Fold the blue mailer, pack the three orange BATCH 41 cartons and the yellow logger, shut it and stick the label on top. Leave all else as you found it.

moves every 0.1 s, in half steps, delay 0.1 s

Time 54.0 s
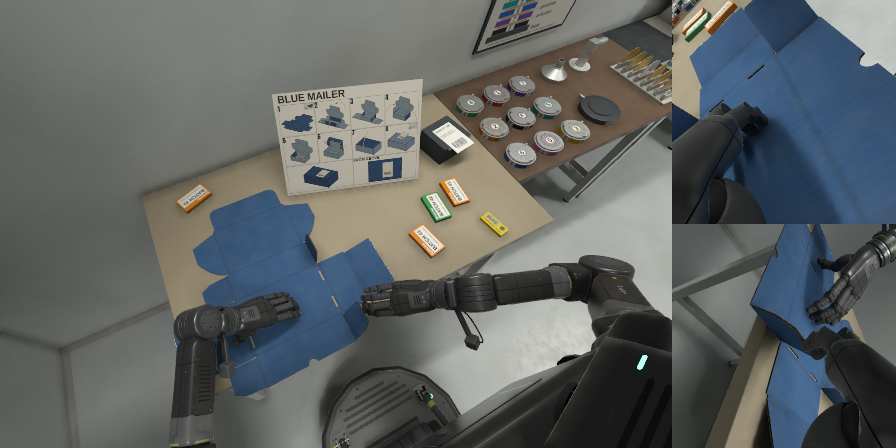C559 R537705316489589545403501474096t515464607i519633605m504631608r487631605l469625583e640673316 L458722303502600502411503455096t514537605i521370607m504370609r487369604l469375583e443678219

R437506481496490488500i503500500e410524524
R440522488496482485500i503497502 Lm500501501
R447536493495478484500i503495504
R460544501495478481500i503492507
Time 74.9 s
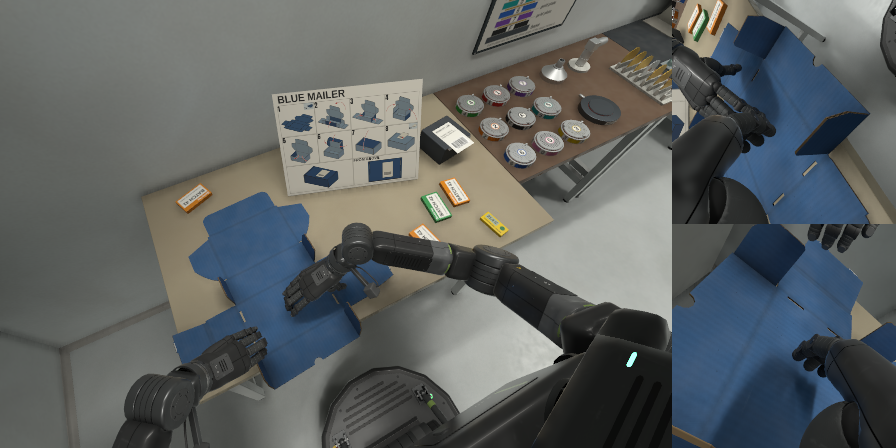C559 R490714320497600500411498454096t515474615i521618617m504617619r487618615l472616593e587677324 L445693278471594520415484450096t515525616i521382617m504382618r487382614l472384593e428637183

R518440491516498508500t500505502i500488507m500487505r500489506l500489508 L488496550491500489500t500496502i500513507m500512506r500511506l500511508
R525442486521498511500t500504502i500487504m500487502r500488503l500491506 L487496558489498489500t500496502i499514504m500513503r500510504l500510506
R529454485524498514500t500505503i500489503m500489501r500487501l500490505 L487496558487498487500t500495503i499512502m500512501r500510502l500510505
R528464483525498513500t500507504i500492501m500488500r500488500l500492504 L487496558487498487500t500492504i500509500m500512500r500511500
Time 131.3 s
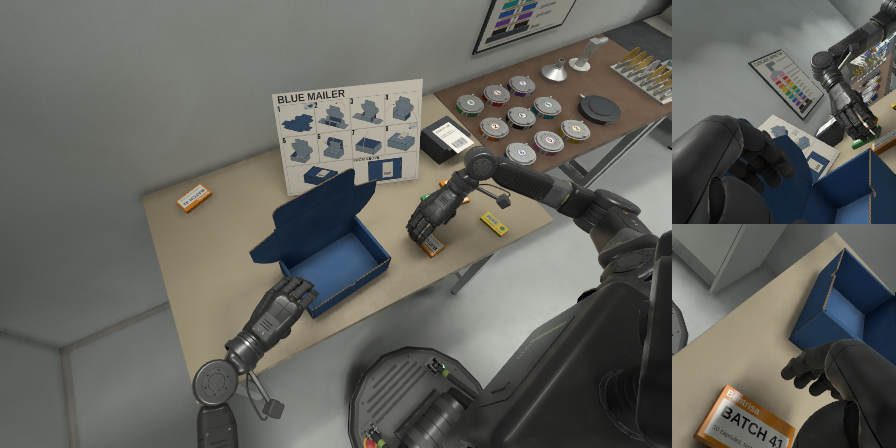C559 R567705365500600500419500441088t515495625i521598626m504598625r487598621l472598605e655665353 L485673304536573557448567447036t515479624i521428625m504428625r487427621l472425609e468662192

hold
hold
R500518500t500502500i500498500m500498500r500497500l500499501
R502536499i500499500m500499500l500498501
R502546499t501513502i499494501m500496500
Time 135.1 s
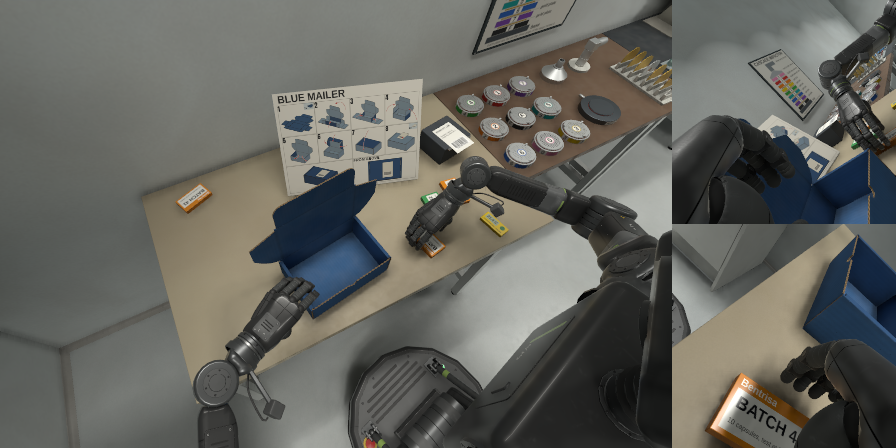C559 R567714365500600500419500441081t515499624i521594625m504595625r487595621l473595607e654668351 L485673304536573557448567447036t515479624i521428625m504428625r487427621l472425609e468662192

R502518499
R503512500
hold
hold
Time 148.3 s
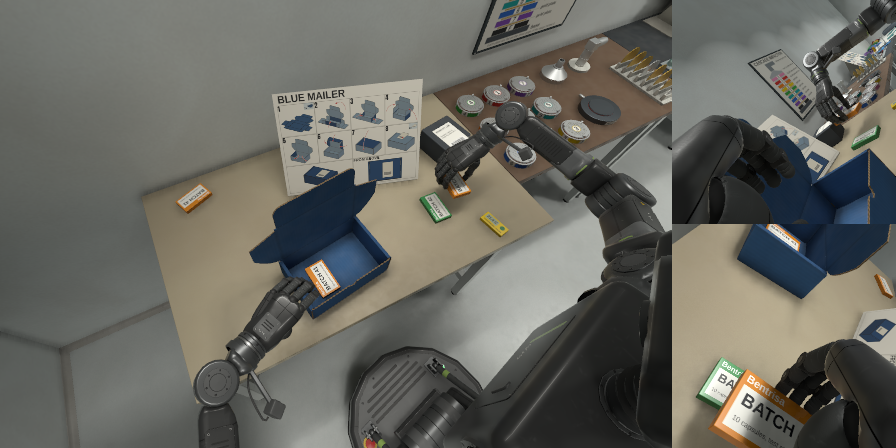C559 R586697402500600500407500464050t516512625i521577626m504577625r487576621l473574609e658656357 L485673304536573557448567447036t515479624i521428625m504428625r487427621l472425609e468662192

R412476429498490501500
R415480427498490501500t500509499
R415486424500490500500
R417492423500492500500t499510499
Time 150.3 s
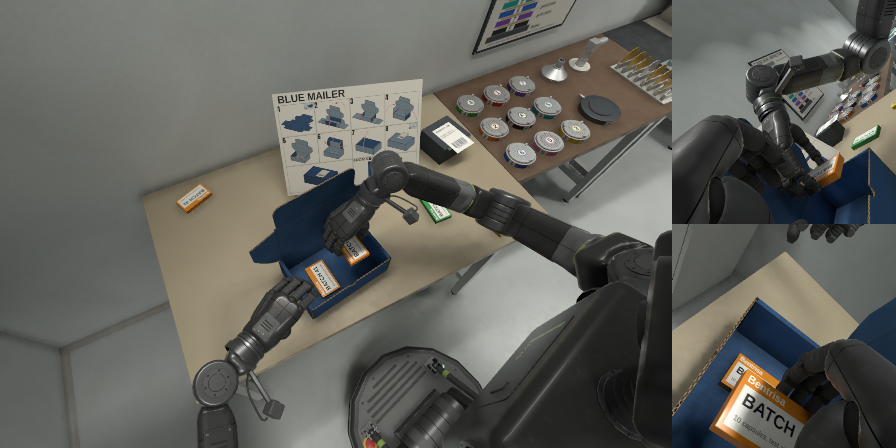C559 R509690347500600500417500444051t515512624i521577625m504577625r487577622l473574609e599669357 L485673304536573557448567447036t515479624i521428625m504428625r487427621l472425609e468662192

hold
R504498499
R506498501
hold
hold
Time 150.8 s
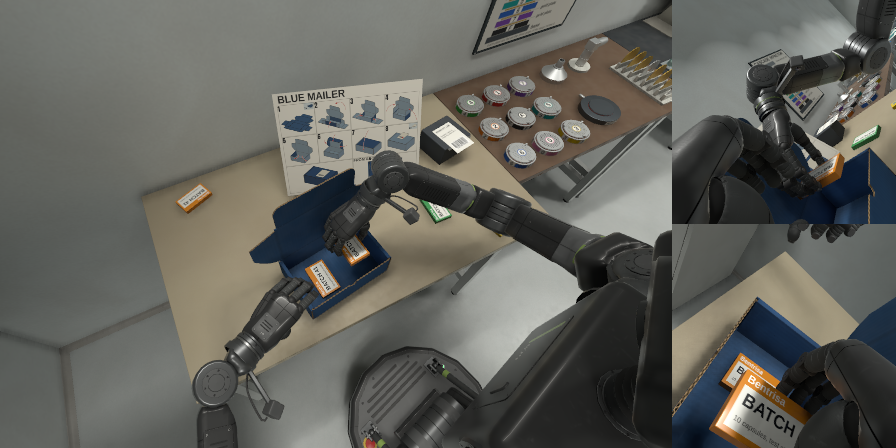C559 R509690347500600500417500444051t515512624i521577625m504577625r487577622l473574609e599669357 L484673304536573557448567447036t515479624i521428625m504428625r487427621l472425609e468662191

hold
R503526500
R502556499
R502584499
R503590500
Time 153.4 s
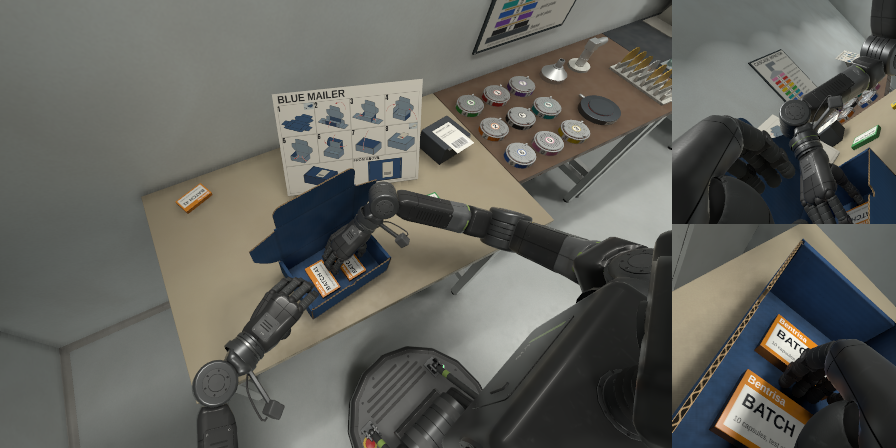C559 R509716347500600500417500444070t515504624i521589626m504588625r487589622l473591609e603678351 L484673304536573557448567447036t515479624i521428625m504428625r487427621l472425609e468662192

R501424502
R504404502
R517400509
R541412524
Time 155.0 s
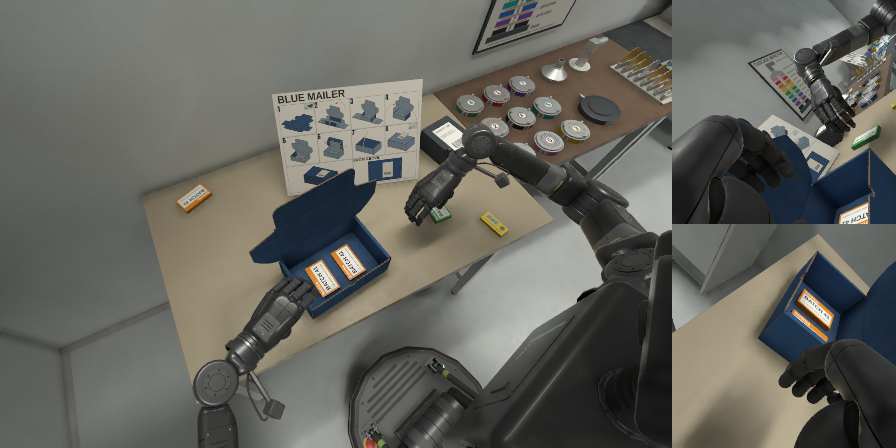C559 R566694372499600500418500442069t515505624i521589626m504589625r487590622l473591608e649663358 L485673304536573557448567447036t515479624i521428625m504428625r487427621l472425609e468662192

R608518512
R608518512
R605520512
R604520513499498498500
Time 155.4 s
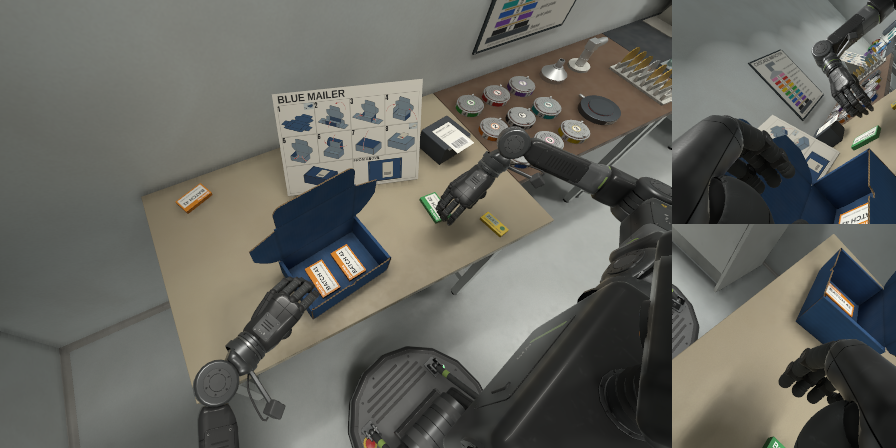C559 R588698375499600500419499441069t515505624i521589626m504589625r487590622l473591608e668653351 L485673304536573557448567447036t515479624i521428625m504428625r487427621l472425609e468662192

R595518512e550396486
R573512509e532412493
R556510507e524470482
R552510505e519528470
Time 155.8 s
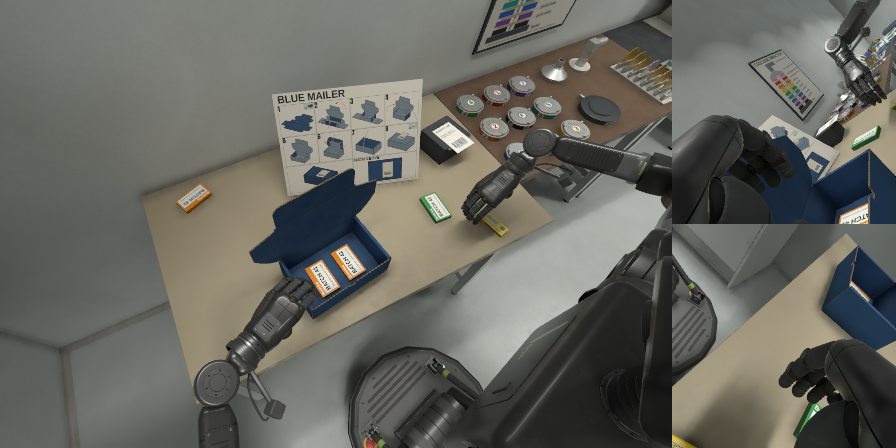C559 R606701378499600500420499441069t515505624i521589626m504589625r487590622l473591608e679634347 L485673304536573558448567447036t515479624i521428625m504428625r487427621l472425609e468662192

R558512506e522548457
R561510506
R548508503
R524504502
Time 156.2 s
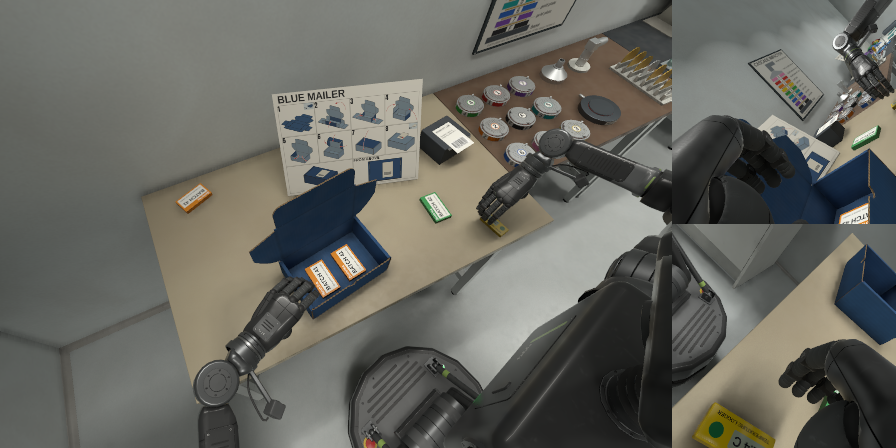C559 R618704379499600500420499441069t515505624i521589626m504589625r487590622l473591608e683641340 L485673304536573557448567447036t515479624i521428625m504428625r487427621l472425609e468662191

hold
hold
hold
hold
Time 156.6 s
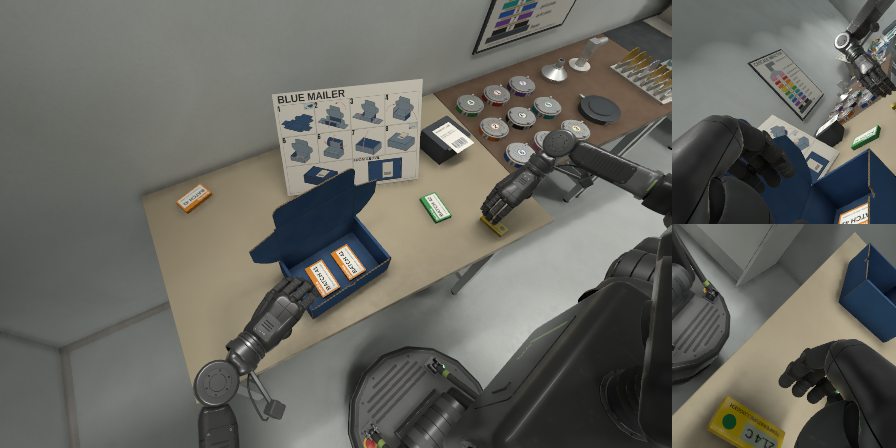C559 R620704379500600500420500441069t515505624i521589626m504589625r487590622l473591608e684643338 L485673304536573557448567447036t515479624i521428625m504428625r487427621l472425609e468662192

hold
R494498499
hold
hold
hold
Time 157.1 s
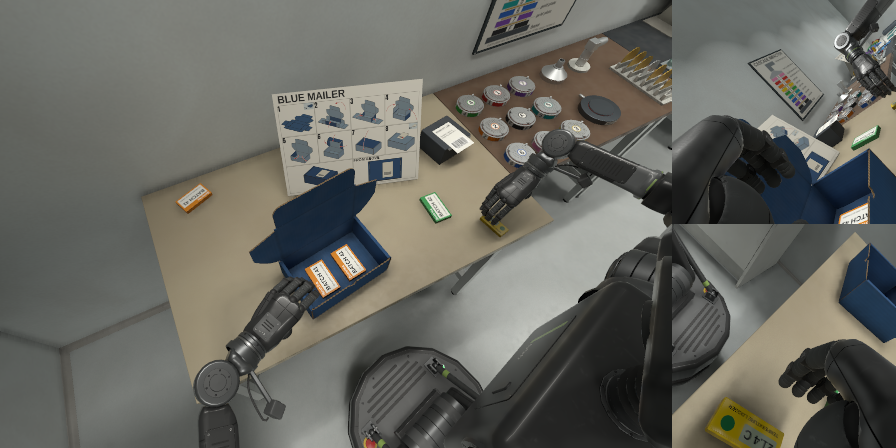C559 R619704379500600500420500441069t515505624i521589626m504589625r487590622l473591608e683643339 L485673304536573557448567447036t515479624i521428625m504428625r487427621l472425609e468662192

R499516498t500503500i500498500m500497500r500497500l500497501
R499534498i500499500m500499500r500496500
R500546500500502500500t500508500i500497500m500498500
R500546500t500501500i501500500l500499500
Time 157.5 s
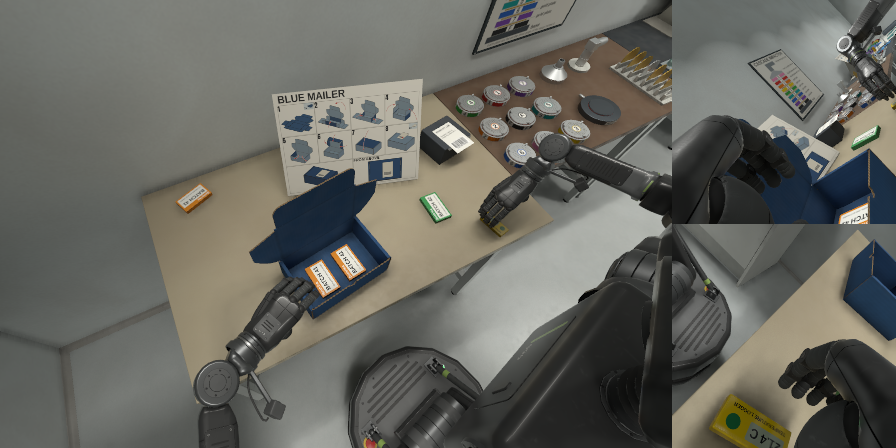C559 R619707379500600500420500441066t515507624i521588626m504587625r487587622l473589609e683643339 L485673304536573557448567447036t515479624i521428625m504428625r487427621l472425609e468662192

R499540498t500504500i500497500m500498500e495506504
R499532498t500498500i500499500m500499500
R500518500
hold
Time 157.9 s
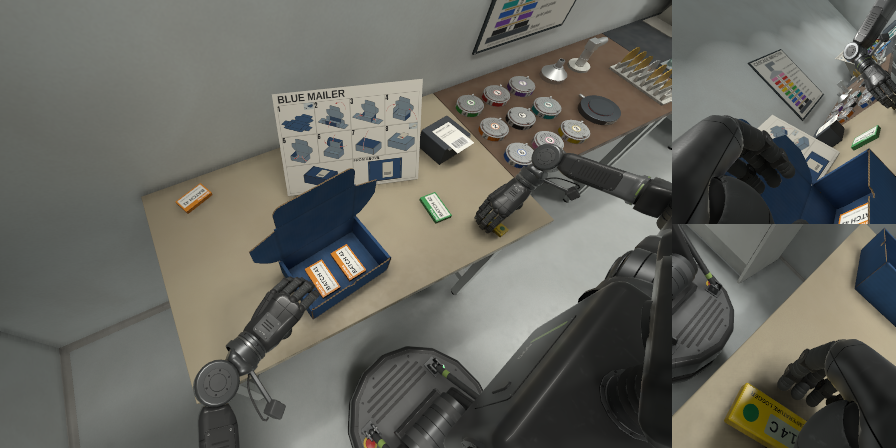C559 R619717379500600500419500441061t515510624i521585626m504585625r487586622l473588609e682645340 L485673304536573557448567447036t515479624i521428625m504428625r487427621l472425609e468662192

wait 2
Rt500505500i500495500m500494500r500494500l500495500
Rt500511500i500489500m500489500r500489500l500489500
Rt500511500i500488500m500488500r500488500l500489500
Rt500511500i500488500m500488500r500488500l500490500
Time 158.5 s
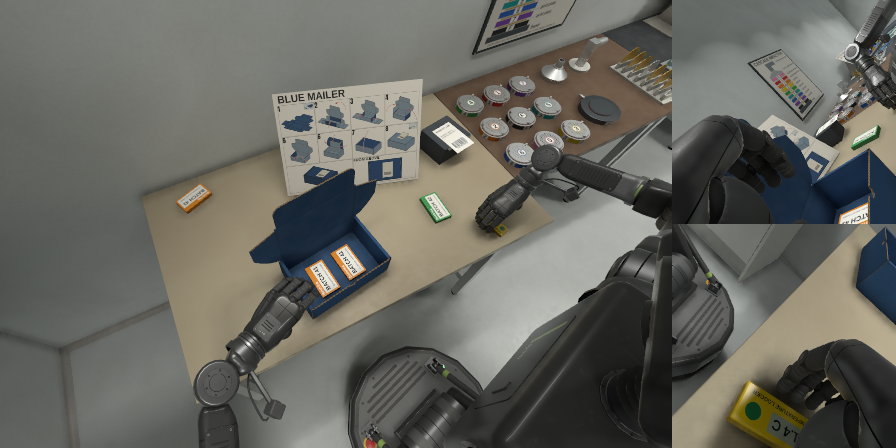C559 R619717379500600500419500441052t515513625i521580626m504580626r487580622l473582610e682645340 L485673304536573557448567447036t515479624i521428625m504428625r487427621l472425609e468662192

Rt500508500i500494500m500495500r500495500l500496500
Rt500503500i500496500m500496500r500496500l500496500
Rt500501499m500499499r500494500l500493500
Rt500505498i500495499m500498499
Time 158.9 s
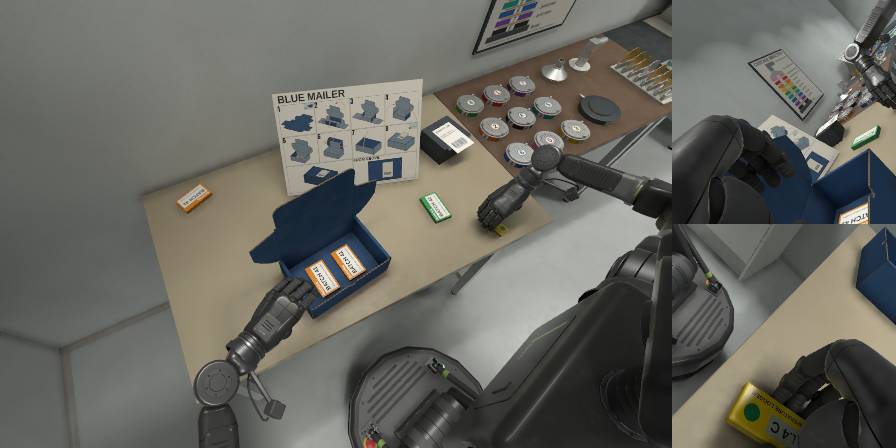C559 R619717379500600500419500441034t515522625i521571626m504571626r487570622l473573609e682645340 L485673304536573557448567447036t515479624i521428625m504428625r487427621l472425609e468662192

Rt501511497i500494498m500497499r500498499
Rt500512498r501498499
Rt500512498i500494499m500497500l499498500e501508494
Rr500499500e499524488
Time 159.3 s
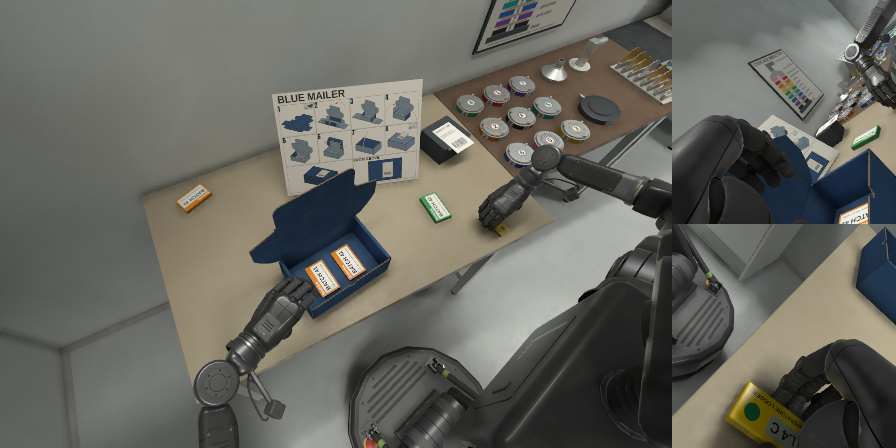C559 R619717379500600500419500441032t516522624i521569625m504569625r487568622l473567609e682645340 L485673304536573557448567447036t515479624i521428625m504428625r487427621l472425609e468662192

Rm500497499e496536485
R497488500e499528486
R497460500e505502491
R492432499
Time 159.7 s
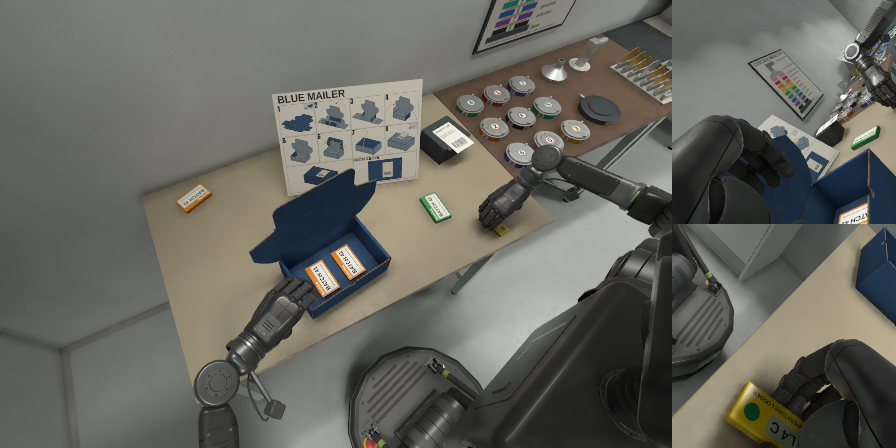C559 R619717379500600500419499441032t516522624i521569626m504569625r487568622l472565610e681651337 L485673304536573557448567447036t515479624i521428625m504428625r487427621l472425609e468662192

R478414497
R452418494
R423444492e485458542
R406470490500502500500e473456554
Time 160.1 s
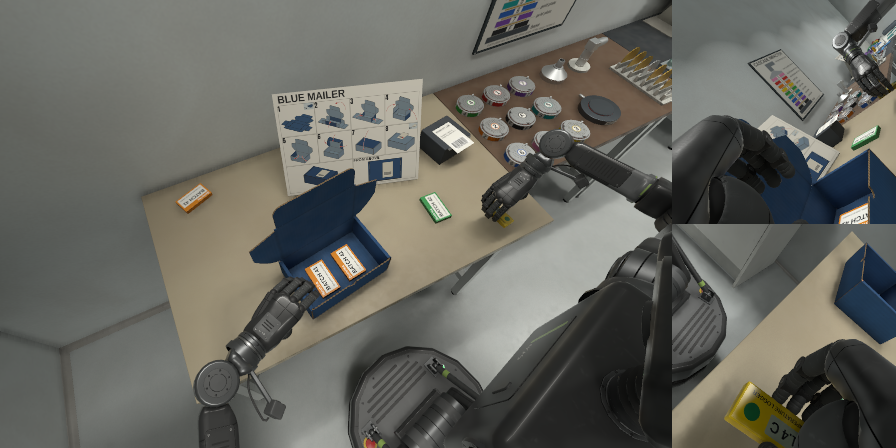C559 R616703378500600500419500441032t516522624i521569626m504569625r487568622l472565610e682646339 L485673304536573557448567447036t515479624i521428625m504428625r487427621l472425609e468662192

R409484490e468476547
R417488491e461520535
R414490491
R402488488
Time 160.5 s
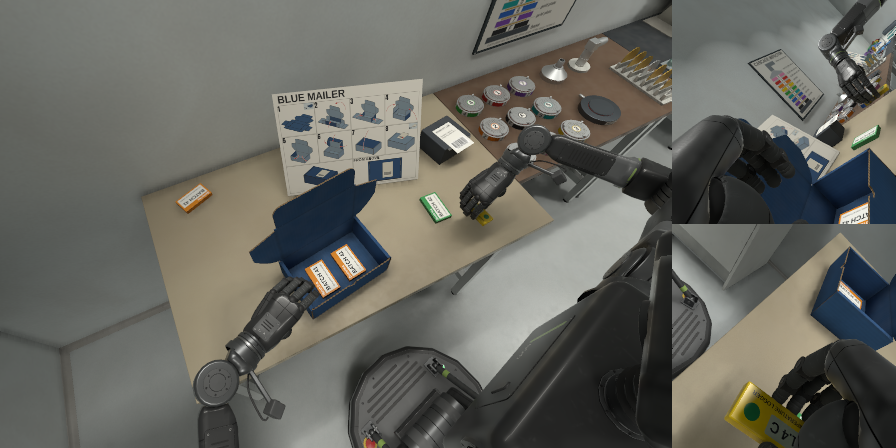C559 R597697376500600500419500442032t516522624i521569626m504569625r487568622l472565610e675642348 L485673304536573557448567447036t515479624i521428625m504428625r487427621l472425609e468662192

R393484487
R388484486
R388486486t499511498r501498499
R389486485
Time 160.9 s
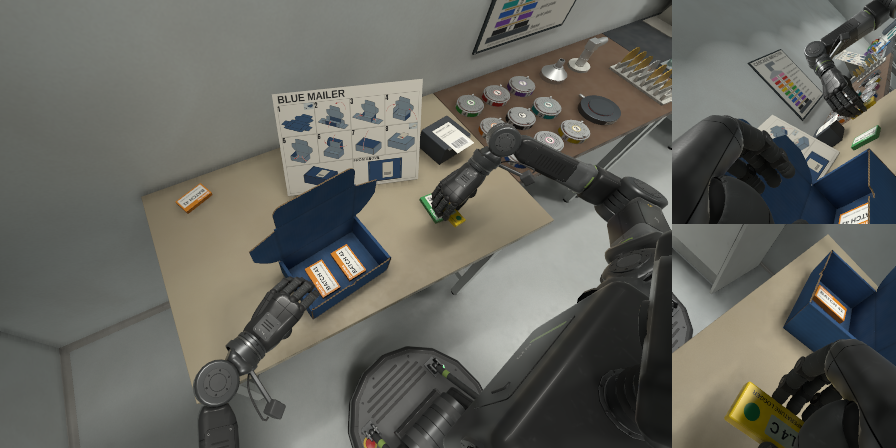C559 R578695374500600500419500442032t516522624i521569626m504569625r487568622l472565610e660657355 L485673304536574557448567447036t515479624i521428625m504428625r487427621l472425609e468662192

R392486482500502500500
R395486476
R396488467r500499500
R400492459
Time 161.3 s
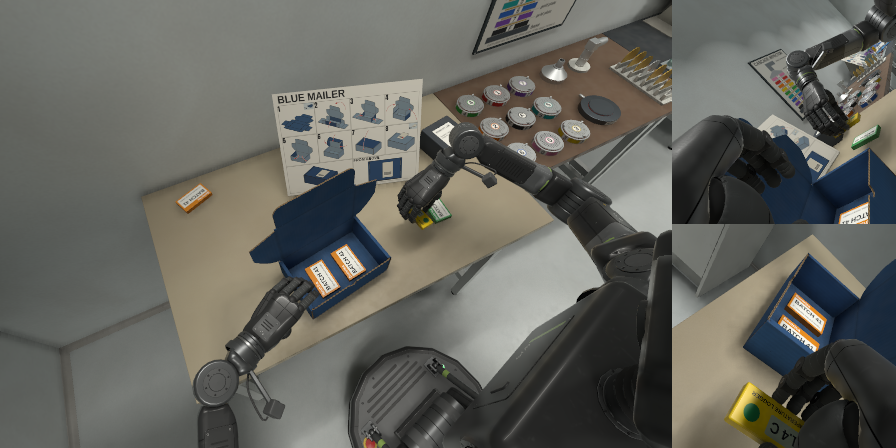C559 R553692370501600499418500443032t515522624i521569626m504569625r488568621l472565610e639665360 L485673304536574557448567447036t515479624i521428625m504428625r487427621l472425609e468662192

R401494451
R404496445
R407496443
R408496440501502502500
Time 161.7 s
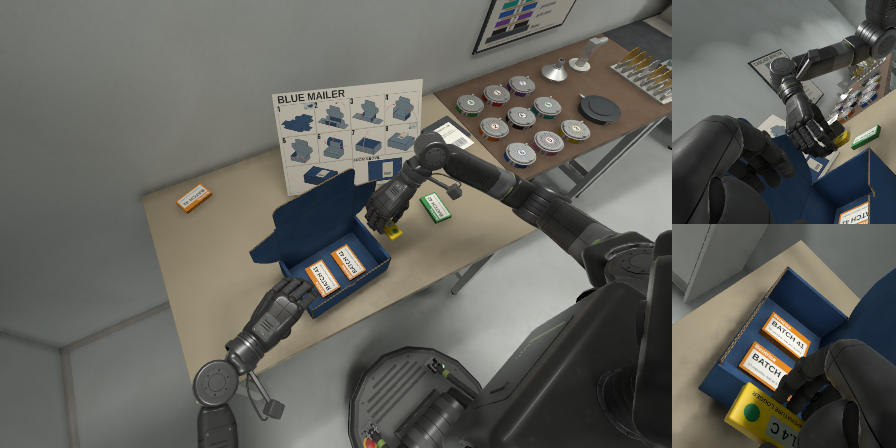C559 R534691362501600499418500443032t515522624i521569626m504569625r488568622l472565610e620668361 L485673304536573557448567447036t515479624i521428625m504428625r487427621l472425609e468662192

R408496440
R409496442
R409496442
R409496442
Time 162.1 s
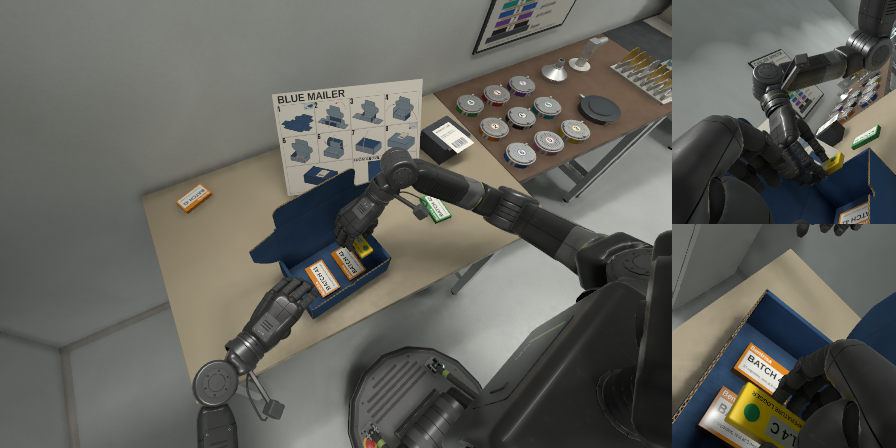C559 R512690348501600500418500443032t515522624i521569626m504569625r488568622l472565610e602669358 L484673304536573557448567447036t515479624i521428625m504428625r487427621l472425609e468662192

R417496446
R433496456
R455496472
R480496488
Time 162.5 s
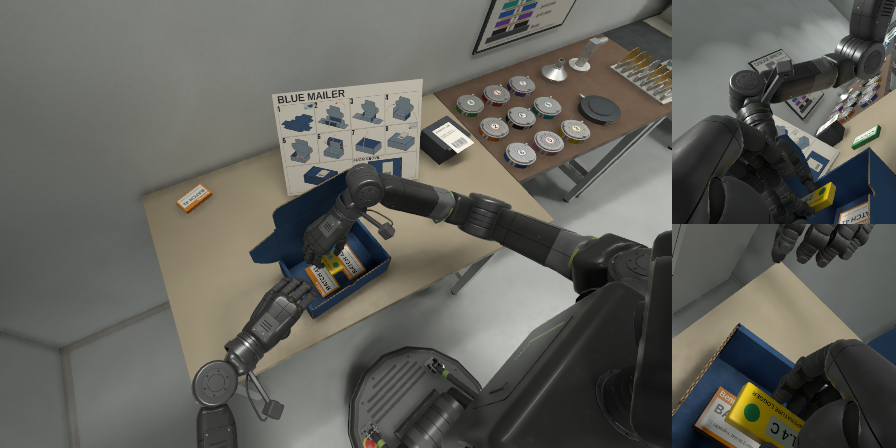C559 R494690337501600500418501443032t515522624i521569626m504569625r488568622l472565610e585668353 L484674304536573557448567447036t515479624i521428625m504428625r487427621l472425609e468662192

hold
hold
R504498499
R502502499
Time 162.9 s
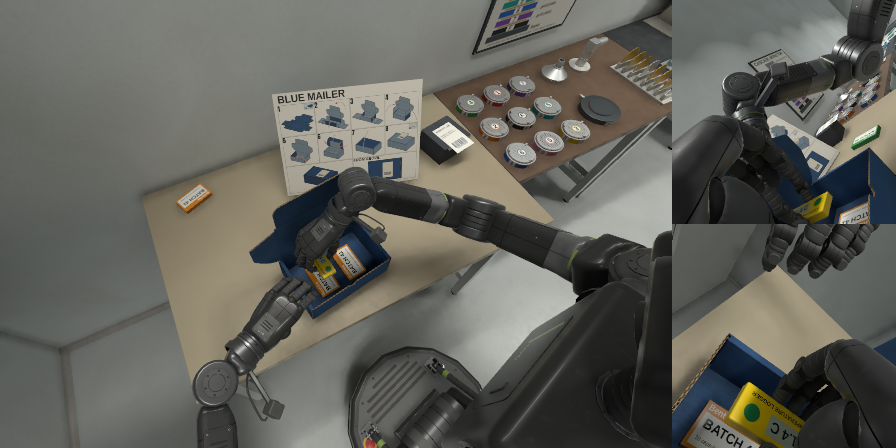C559 R492690335500600500418500443032t515522624i521569626m504569625r488568622l472565610e582667352 L485673304536573557448567447036t515479624i521428625m504428625r487427621l472425609e468662192

R503520500
R504544502
R506570501
R503580500
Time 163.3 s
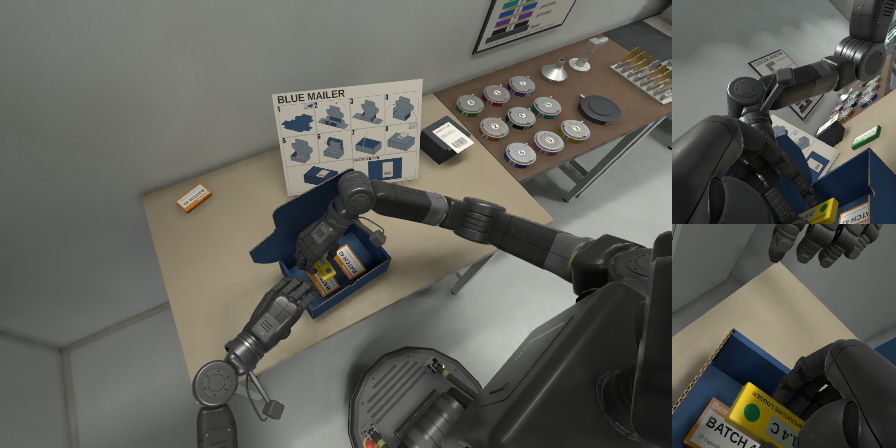C559 R492695335500600500418500443032t515522624i521569626m504569625r488568622l472565610e583669351 L484673304536573557448567447036t515479624i521428625m504428625r487427621l472425609e468662192

R503572500
R502552499
R503536498
R503524500
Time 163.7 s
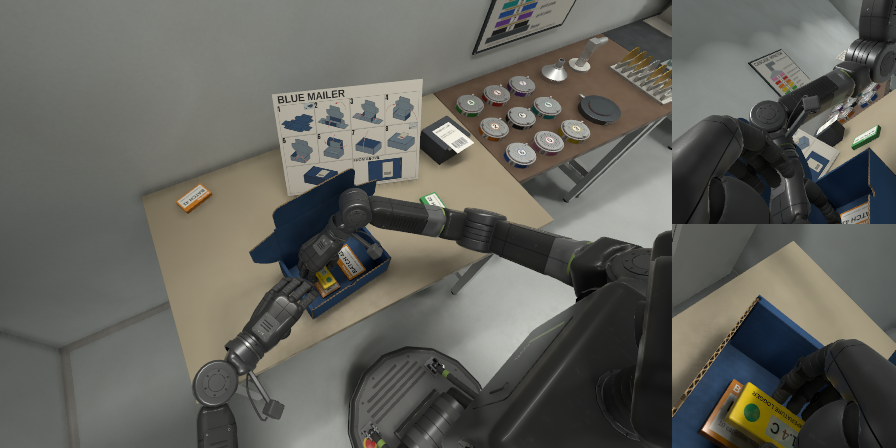C559 R492709335500600500418500443032t515522624i521569626m504569625r488568622l472565610e586674348 L484673304536573557448567447036t515479624i521428625m504428625r487427621l472425609e468662192

R503512500
hold
hold
R503498500
Rt501511498m501496498
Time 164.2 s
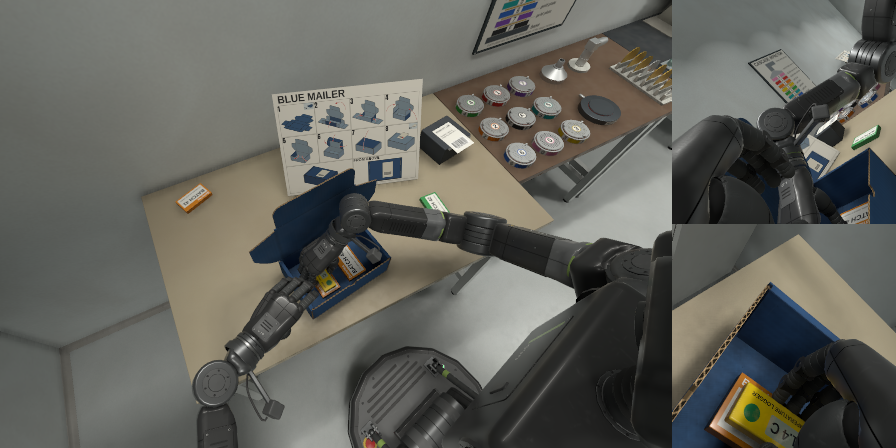C559 R492713335500600500418500443032t515522624i521569626m504569625r488568622l472565610e586676347 L484673304536573557448567447036t515479624i521428625m504428625r487427621l472425609e468662192

hold
R506498501
hold
hold
hold
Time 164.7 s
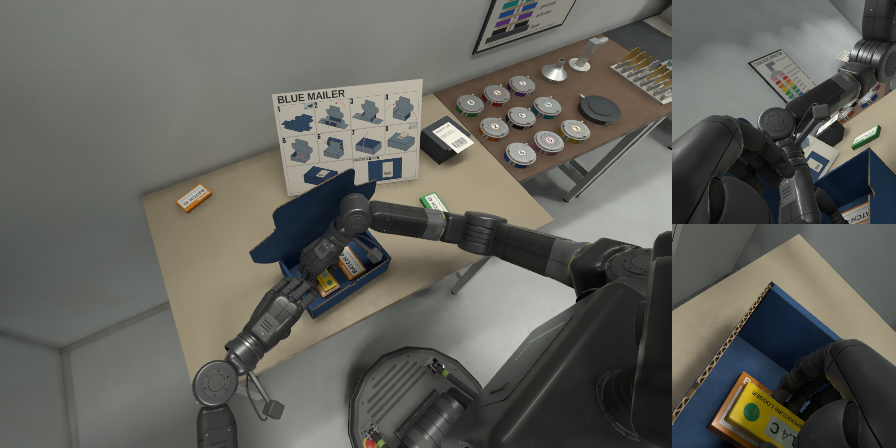C559 R492713335500600500418500443032t515522624i521569626m504568624r488568622l472565610e587676347 L484673304536573557448567447036t515479624i521428625m504428625r487427621l472425609e468662192

Rt500506499i500496499m500498500 L485484487494492502500t500504500i500495500m500495500r500496500l500496500
R503494500t500501500i500499500m500499500r500499500 L463468473488482501500t500510500i500490500m500490500r500490500l501493500
R503470500t500499500i500501500m500501500r500501500l500501500 L446452461483474501500t500515500i500485500m500485500r500486500l500485499
R503442500t500499500i500502500m500502500r500502500l500502500 L437446455478470502500t500517500i500483500m500483500r500483500l500485498
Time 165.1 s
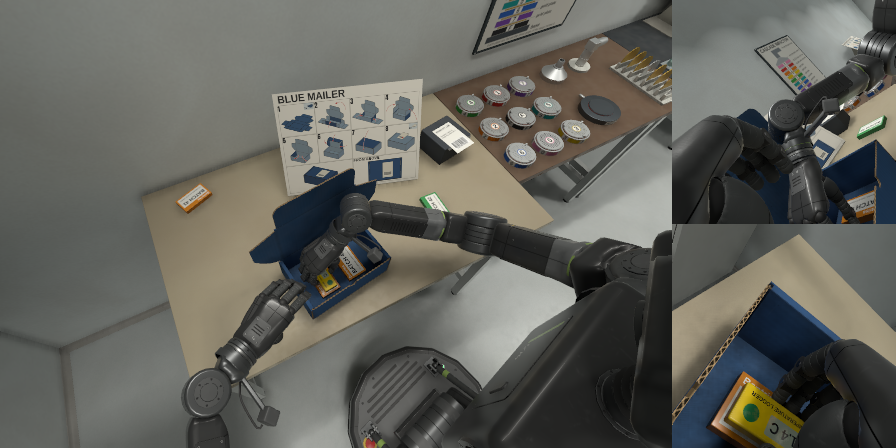C559 R492712335500600500418500443034t515521624i521569626m504569625r488568622l472565610e587676347 L479670301531577556453564439050t515485624i521421626m504421625r487420621l472419609e467658188

R506416501500502500500t500499500i500503500m500503500r500503500l500503500 L433442453477468503500t500513500i500487500m500487500r500487500l500488497
R512406503498504501500t500498500i500503500m500503500r500503500l500503500 L430442453477466503500e499384450
R534410514500510503500t500493500i500508500m500507500r500510500l500510500 L430440453478466502500l500497499e507382454
R562430528498516504500t500495500m500507500l500514500 L429440454478466502500
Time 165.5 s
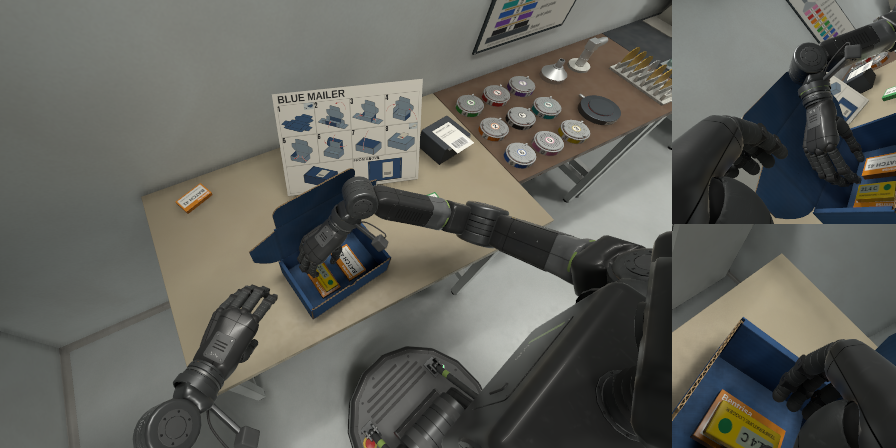C559 R494695336499600500416499445039t515519624i521573626m504572625r488572622l472569610e586671350 L464659290518586549468552420080t515501624i521405626m504405625r487405621l472405607e466637176

R585454538496520505500 L429442454476466501500
R595474540498524507500 L430442453476466501500
R599482542498526507500m500501500 L428442453477466503500
R599482542498526507500 L428442453477468503500e518434491
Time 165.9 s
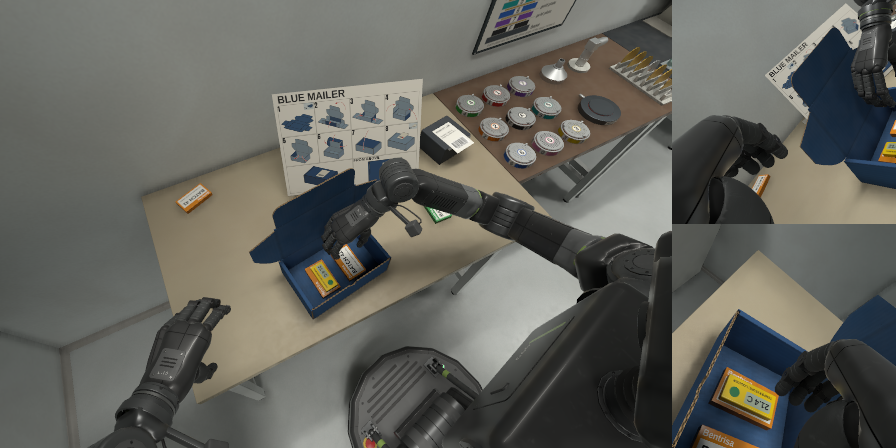C559 R511687344495600499409495459050t515514624i521579626m504579625r488580622l472582610e601672356 L448647280507593537490537408081t515501624i521405626m504405625r487405621l472404606e469615170

R596482542498524507500 L429446454477468503500
R596484542498524507500 L431448457478468502500
R599484542496526505500 L442452464481472502500
R599484542496526505500 L456462473486480501500
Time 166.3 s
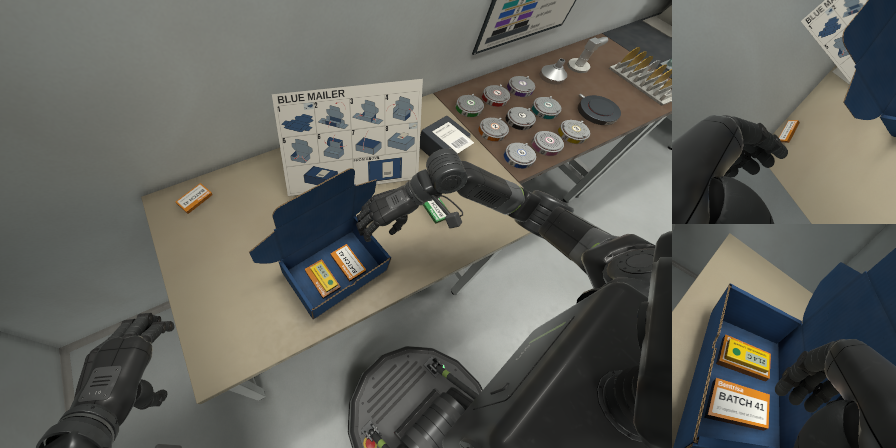C559 R530683352489599499403489476050t515514624i521579626m504579625r488580622l472582610e624673358 L433636270499597522511522403081t515501624i521405626m504405625r487405621l472404606e473602169

R596484542498524507500 L478480484491490502500
R590484541498524507500 L492492493
R578486535496520505500 L500498500
R558490526498516504500
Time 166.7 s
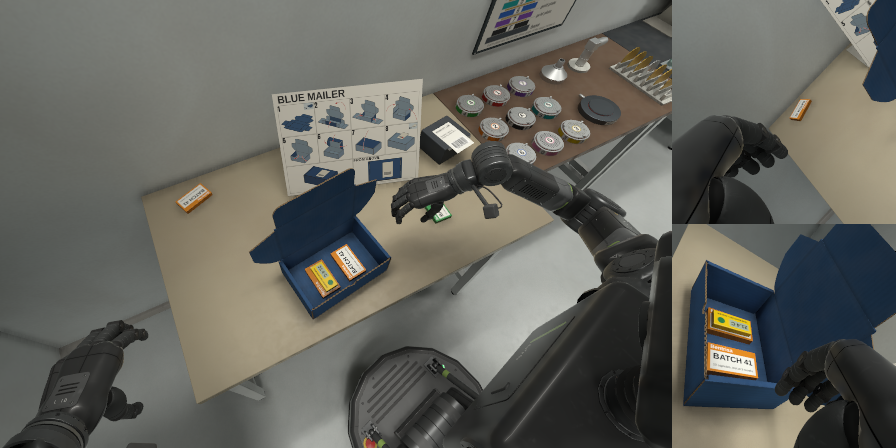C559 R550680361484599500402484494050t515514624i521579626m504579625r488580622l472582610e649667354 L428633267497598517517517403081t515501624i521405626m504405625r487405621l472404606e474595171

R532494515
R511498507
hold
hold
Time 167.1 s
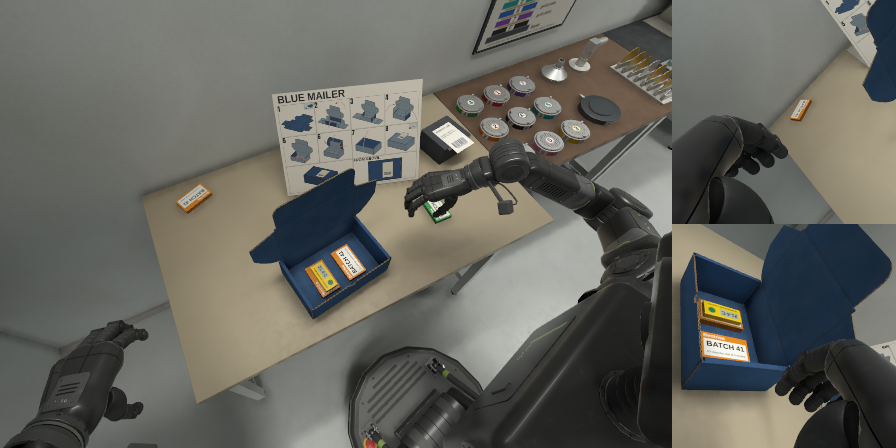C559 R555679363482598500402482499050t515514624i521579626m504579625r488580622l472582610e659663352 L429633267497598517517517403081t515501624i521405626m504405625r487405621l472404606e474595171

hold
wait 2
L500498503
R498500501
hold
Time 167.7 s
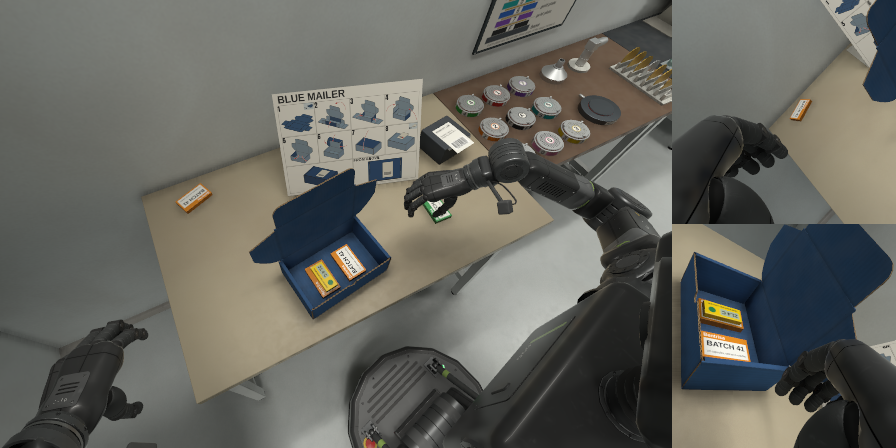C559 R555679363483598500402483499050t515514624i521579626m504579625r488580622l472582610e658663352 L428633267497598517517517403081t515501624i521405626m504405625r487405621l472404606e474595171

hold
hold
B500500498
B501501491
B502502482
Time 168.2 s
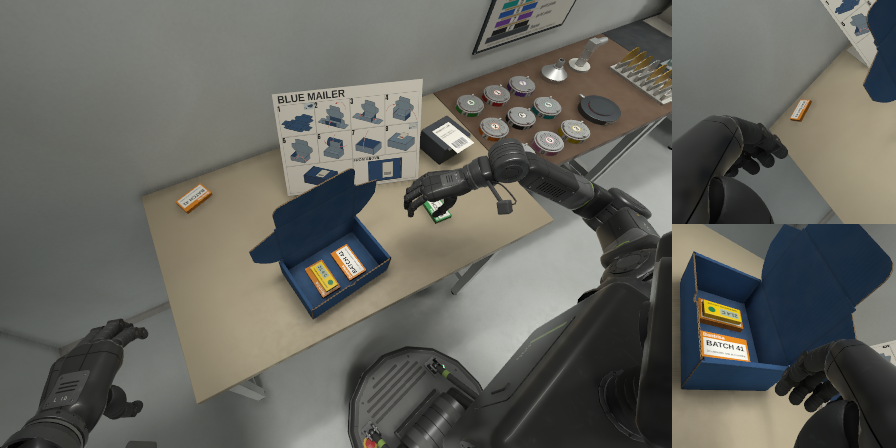C559 R555679364483598500402483500050t515514624i521579626m504579625r488580622l472582610e658663352 L428633268497598517517517403081t515501624i521405626m504405625r487405621l472404606e474595171

B502504472
B503505462
R500500500 B504506453
B505507446
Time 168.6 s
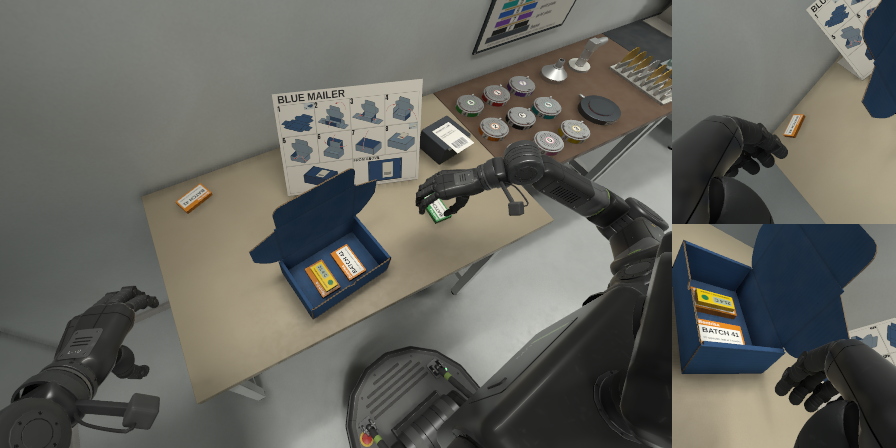C559 R564679365483598502402483509050t515514624i521579626m504579625r488580622l472582610e664663345 L428633282499598517508518402081t515501624i521405626m504405625r487405621l472404606e466595180

B506507440
B507508433
B507509428
B507509424
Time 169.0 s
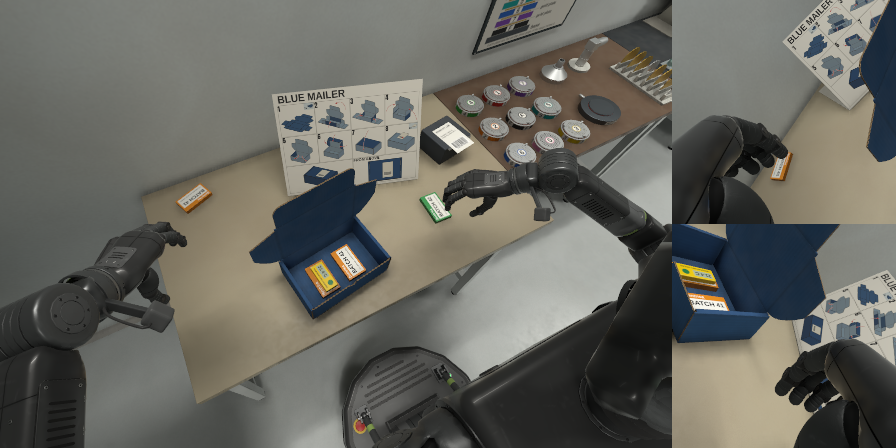C559 R579679366483598505405483525050t515514624i521579626m504579625r488580622l472582610e676663328 L432633306501598517492517402081t515501624i521405626m504405625r487405621l472404606e451595201

B507509420
B507509419
B507510420
B508510421
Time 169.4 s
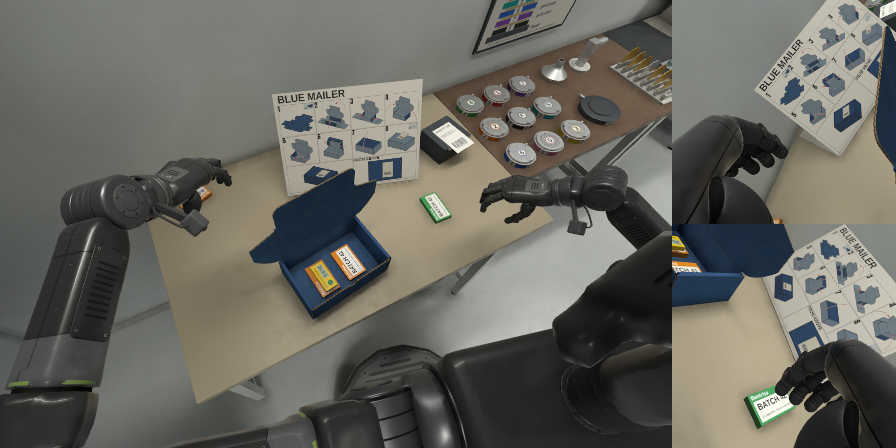C559 R603679362485598509415483549050t515514624i521579626m504579625r488580622l472582610e686663303 L445633343506598516466517408081t515501624i521405626m504405625r487405621l472404606e437595233

B508510422
B507509424
B506508429
B506507436
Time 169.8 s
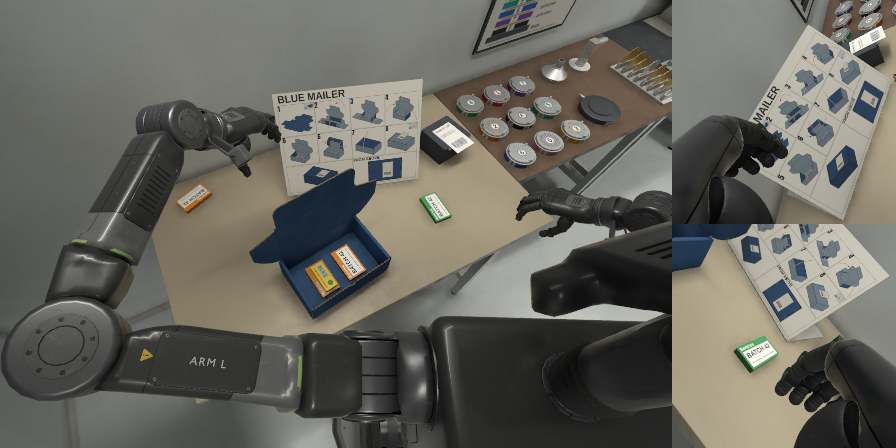C559 R623679354488598512428483568050t515514624i521579626m504579625r488580622l472582610e690663277 L465633372510598514445517418081t515501624i521405626m504405625r487405621l472404606e432595267

B506507441
B505506449
B504506457
L502498499 B503505465
